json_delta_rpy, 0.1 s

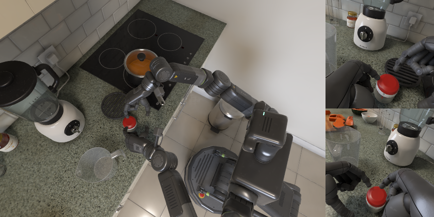R 646 120 114, -26 34 -90, 79 61 0, 47, tips 15 4 125, 15 88 126, 6 43 74, -10 40 66, -21 39 59. L 625 165 77, 41 -63 -66, -84 -55 0, 48, tips 15 -3 125, 15 -89 126, 6 -44 74, -10 -40 66, -21 -39 59. Camera 452 322 775, 16 -39 -91, -87 -50 6

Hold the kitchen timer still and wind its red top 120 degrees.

{"right": {"position": {"x": 7.8, "y": 7.2, "z": -7.7}, "rotation": {"roll": 0.5, "pitch": 0.5, "yaw": -1.2}, "grip": 0.37, "thumb": {"thumb_x": 0.0, "thumb_y": -1.4, "thumb_z": -0.4}, "index": {"index_x": 0.0, "index_y": 1.6, "index_z": 0.1}}, "left": {"position": {"x": 9.3, "y": 0.3, "z": -4.5}, "rotation": {"roll": 0.0, "pitch": -0.2, "yaw": 2.4}, "grip": 0.35, "thumb": {"thumb_x": 0.0, "thumb_y": 2.3, "thumb_z": 0.1}, "index": {"index_x": -0.1, "index_y": -2.4, "index_z": 0.1}}}
